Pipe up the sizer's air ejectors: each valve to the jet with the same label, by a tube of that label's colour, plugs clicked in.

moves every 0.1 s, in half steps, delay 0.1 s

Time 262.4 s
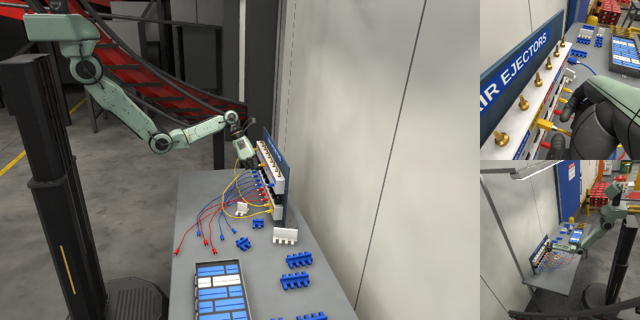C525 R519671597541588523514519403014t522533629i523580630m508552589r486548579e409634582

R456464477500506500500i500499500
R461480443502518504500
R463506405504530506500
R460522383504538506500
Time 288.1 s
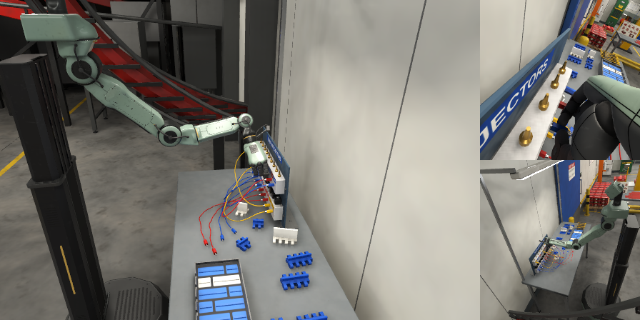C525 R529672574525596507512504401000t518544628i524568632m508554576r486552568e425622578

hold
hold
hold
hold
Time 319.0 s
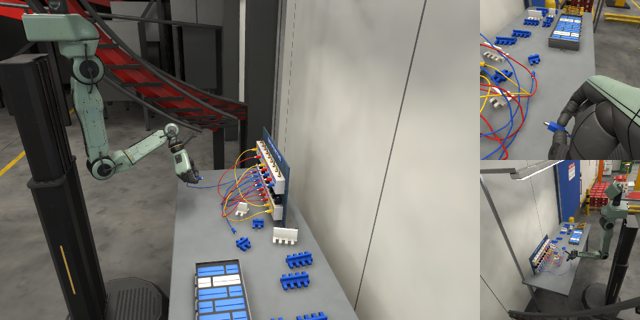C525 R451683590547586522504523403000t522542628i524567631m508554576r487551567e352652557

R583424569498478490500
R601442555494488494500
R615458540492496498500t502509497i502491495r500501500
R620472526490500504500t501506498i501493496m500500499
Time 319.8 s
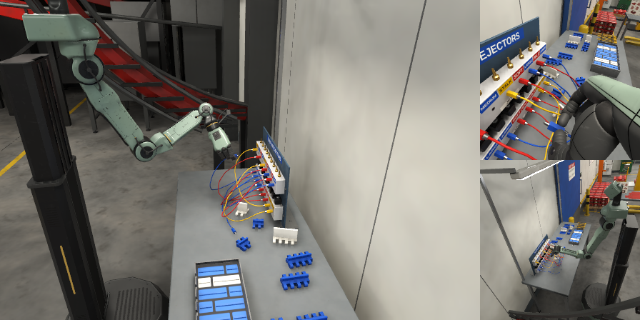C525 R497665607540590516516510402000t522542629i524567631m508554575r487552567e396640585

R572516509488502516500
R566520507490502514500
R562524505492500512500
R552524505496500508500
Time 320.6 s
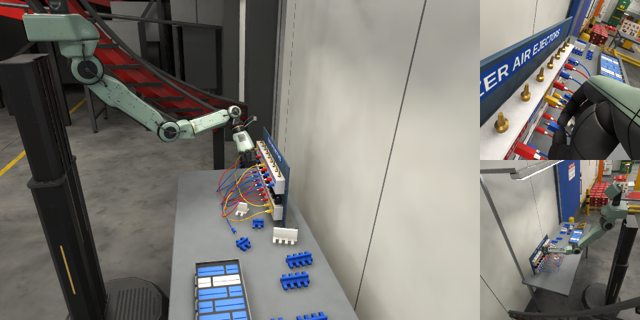C525 R517672609528596507514504401000t522542629i524567631m508554576r487552567e417624594

Rt501506498i501493496
R502500500t501504498i501494496
R512500502498496502500
R520498502498494506500t501505498
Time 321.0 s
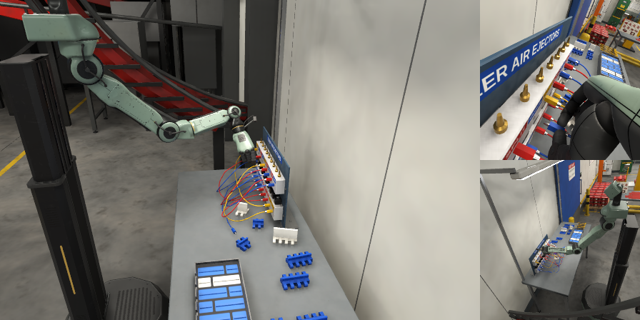C525 R518672609528596507515503401000t522541629i525567631m508554576r487552567e418623594

R520496502
R516498500
R514500502
R510500502
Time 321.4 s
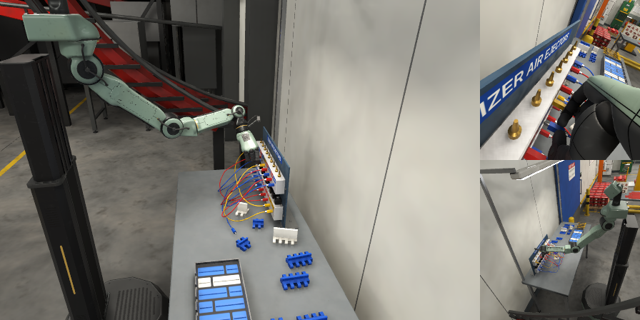C525 R521672609526596507516503401000t522541629i525567631m508554576r487552567e421620595

R506498502
Rt502506498i502493496
Rt502507497i502492495
R504498502500498500500t502509497i502491495
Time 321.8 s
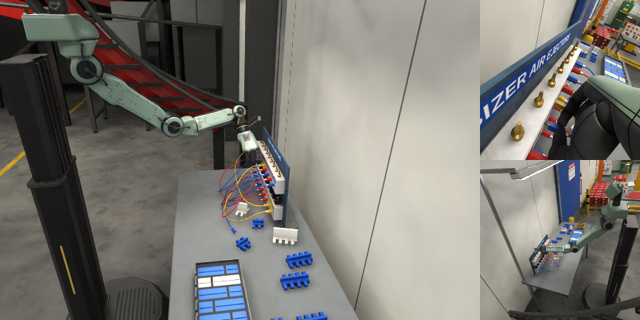C525 R522672609526596507516503401000t522541629i525567631m508554576r487552567e422618595

R504498502t502510496i501490494
Ri502489493
Rt503514493i503486491r500499501
R504500504500504500500t504521488i505480486m500500501
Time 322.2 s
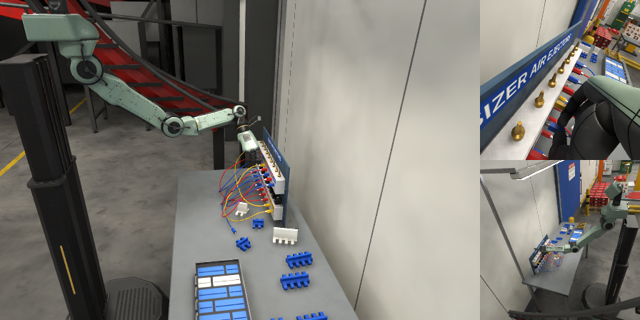C525 R522672609525596507517503402000t522542629i525567631m508554576r487552567e422618595

R504498506500508500500t505524486i505477483
R508498506t505525486i506476483
R514500506m500500499r500500499
R520498506
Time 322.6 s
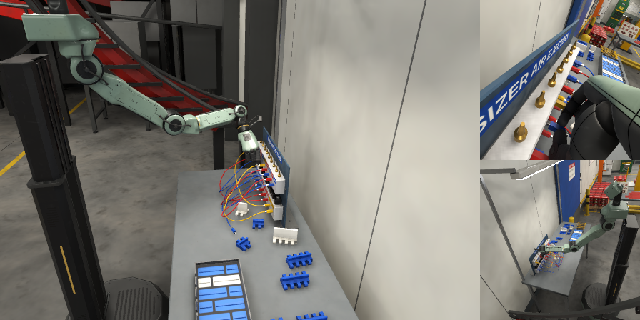C525 R522672610525597506513503401000t522543629i524567631m508554576r487551568e424615596

R522500506502500498500
R526500508
R530500508t505524485
hold
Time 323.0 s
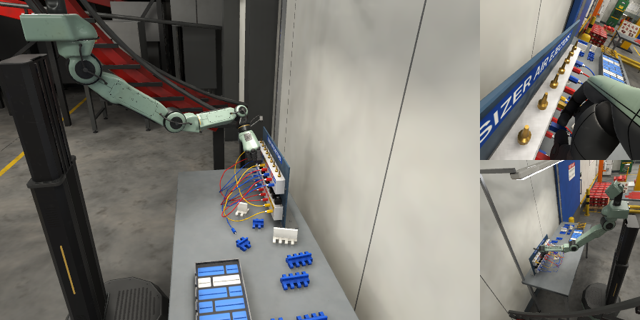C525 R524672610526596507513504401000t520543628i524568632m508554576r487551567e425614597

hold
R518500506
hold
Rt505518490i504480487
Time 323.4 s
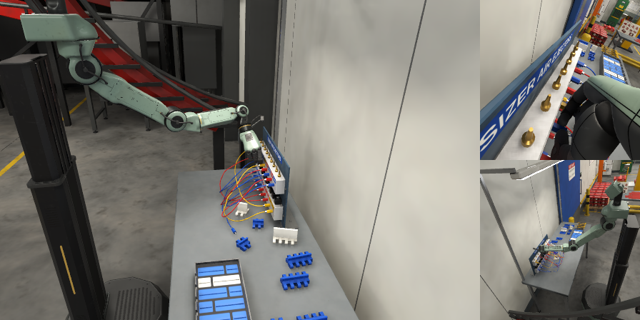C525 R525672610526596507513504401000t519543628i524568632m508554576r487551567e426613597

R512500504t502506497i502493496
R506500502t500499500i500500501
R502500502i499501500
R496502500t500499500i499501500
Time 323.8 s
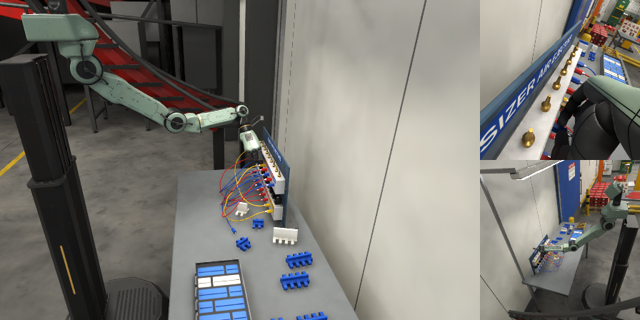C525 R525672610527596507513504401000t519542628i524569633m508554576r487551567e425614596

R482498498t501499500i500501500
R468492496t500496500i499503500
R458474493t501493500i499509499m500499504r500499504
R454460487t502491501i499510499m500499507r500497507
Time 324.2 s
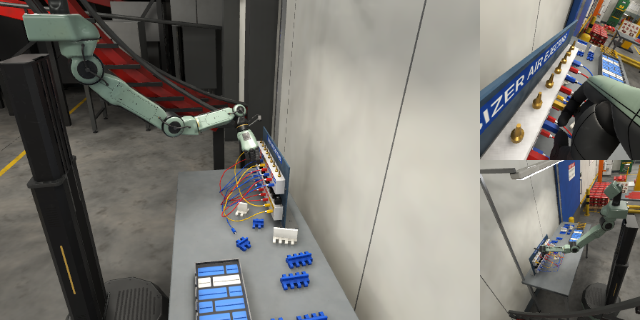C525 R520671610526596507513504401003t519540628i524571632m508554576r487551567e422618595

R450470469502500498500t502494501i499507499m500500507r500498509
R447488451502502498500t502498500i500502499m499500507r500499507
R443496441504502498500m499500507r500500505
R437496437504502496500m500499506r500500503
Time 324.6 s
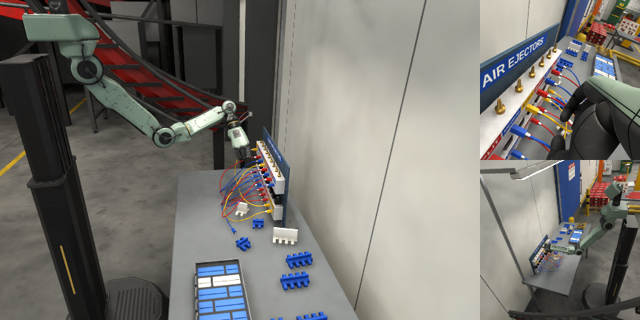C525 R507665601528595509513506401013t522533629i523579631m508553586r487549578e409632587

R431496435504502496500m500500503
R425494433504502496500r500500501
R417496429504500496500
R411498425504500496500m500500501
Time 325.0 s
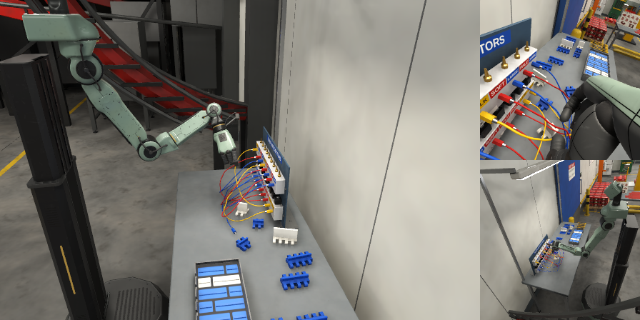C525 R491664586532594513513509401013t522534628i523579631m508553589r487549579e393643577

R405498421506502494500
R401498421506502494500
R401498423504500494500
R405496427502500492500
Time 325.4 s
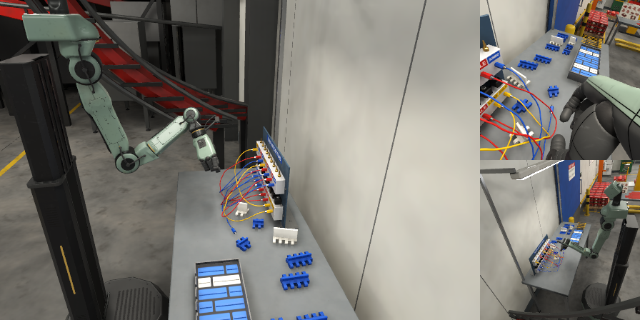C525 R473663572536592517513513402013t522534628i523579631m508552590r487549579e377650568

R423494445502500494500
R445494463502502496500
R472496482
hold
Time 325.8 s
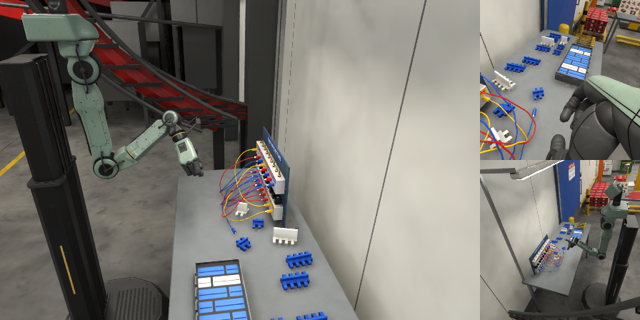C525 R458661561540590519514514402013t522534628i523579631m508553590r487549579e357652560

hold
hold
hold
R508516492502508502500
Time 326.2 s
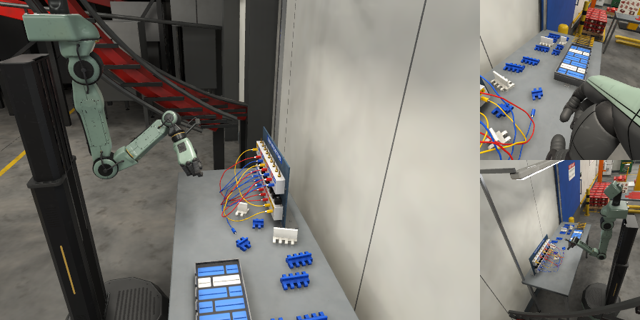C525 R458661561540590518513514402013t522534628i523579631m508552590r487549579e356652560

R518538482502518504500
R530562468504532506500
R537582459506542508500
R541590451504548510500
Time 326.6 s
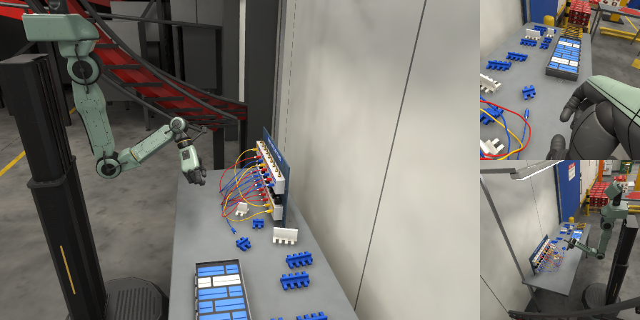C525 R462672556540591514495517402013t522534628i523579631m508552590r487549579e360652561

R541590449502548510500
R543582453502544508500
R545572457500540506500
R547560459498536506500
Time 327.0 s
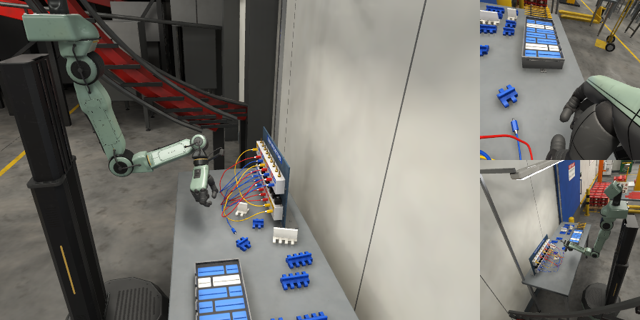C525 R473693543536593501457517411013t522534628i523579631m508553590r487549579e378650562

R547552463498532506500
R546546465498530504500
R544536467496528504500
R540528469496524504500
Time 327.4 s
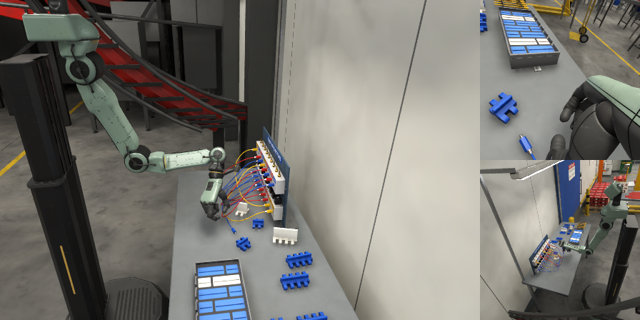C525 R482703536532595492439514422013t522534628i523579631m508553590r487549579e391646562

R538526469496524504500
R532528476498522504500
R528526488498518504500
R524526494498516502500
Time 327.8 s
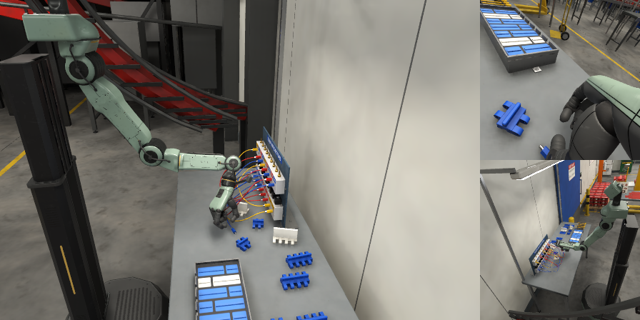C525 R490710529526595484425510435013t522534628i523579631m508553590r487549579e412635560

R520528508498510502500
R514532526
R506530532500500500500
R500526526
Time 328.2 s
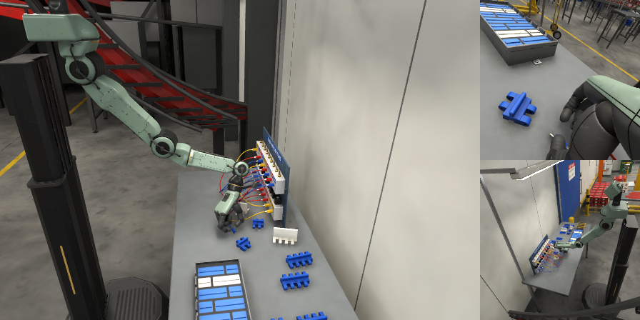C525 R493716532524595482422508438013t522534628i523579631m508553590r487549579e421628562

R498524518
R496522512
R496514508
hold
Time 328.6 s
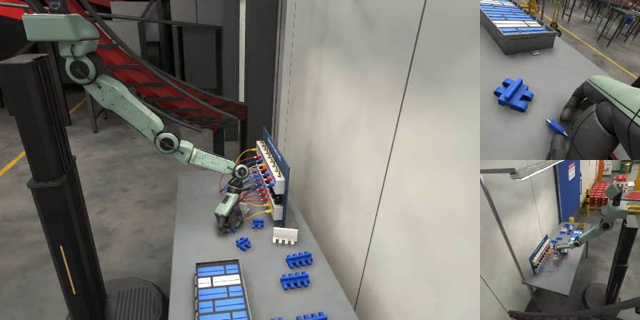C525 R493721536524595482422508438013t522534628i523579631m508553590r487549579e425624564

hold
hold
hold
hold
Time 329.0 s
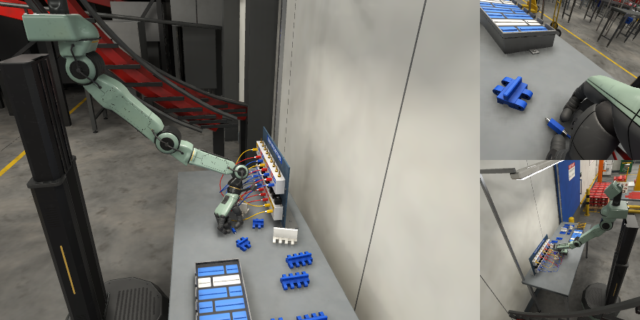C525 R493721536524595482422508438013t522534628i523579630m508553590r487549579e425624564

hold
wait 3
R500500498t500502500i500498500
R502502496t500505500i500495500
R502502496
